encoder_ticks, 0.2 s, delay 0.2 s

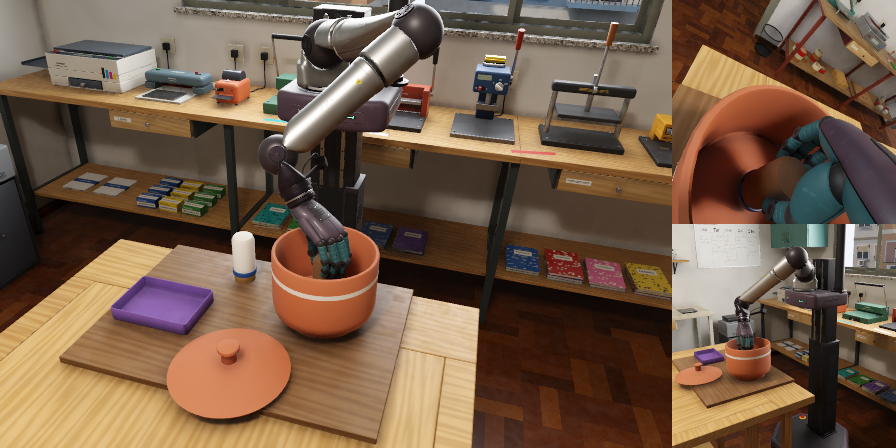R joints -46 77 -54 104 -64 -75 45, 501 139 141, 1 -1 -100, 36 93 -1, 42, tips 15 19 124, 21 75 125, 4 76 125, -12 70 122, -28 72 109. Torso joints 926. Base. Camera 1334 358 717, -85 -21 -49, -26 97 4
1527,2919,1432,3226,1319,1192,2558,42,15,19,124,21,75,125,4,76,125,-12,70,122,-28,72,109,926,0,0,2048

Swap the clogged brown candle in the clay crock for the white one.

1591,3013,1365,2941,1010,938,2233,27,15,51,114,20,58,121,4,67,123,-12,70,122,-28,72,109,927,0,0,2048
